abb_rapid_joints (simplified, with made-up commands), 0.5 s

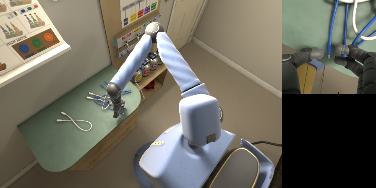R joints 106 16 -115 124 -66 2 -104, 554 23 846, 0 -1 -100, 49 -87 1, 25, tips 0 -25 158, 15 23 160, -15 23 160. Torso joints 640. Base. Camera 152 232 1950, 32 -36 -88, -69 -72 5
MoveAbsJ [106.3,16.0,-114.6,123.8,-65.6,2.5,-104.2], v10, fine, tool0;
g_MoveTo 25.1;
Set_thumb [0.0,-24.6,158.3];
Set_index [15.2,22.9,159.7];
Set_middle [-15.2,23.1,159.8];
Set_torso [640.5];
Set_base [0.0,0.0,0.0];

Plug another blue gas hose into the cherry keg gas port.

MoveAbsJ [102.7,14.0,-115.2,122.0,-65.5,-0.9,-98.2], v80, fine, tool0;
g_MoveTo 22.4;
Set_thumb [0.0,-22.7,157.8];
Set_index [15.2,21.5,159.3];
Set_middle [-15.2,20.7,159.5];
Set_base [0.1,-0.1,0.0];
